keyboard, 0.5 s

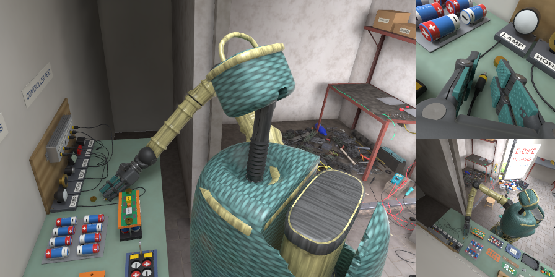R -396 862 979, -68 50 -53, -61 1 79, 29. Base. Camera 896, 2 50 86, 100 -4 0

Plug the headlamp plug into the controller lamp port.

> d14 r11 w12 k3 j4 z7
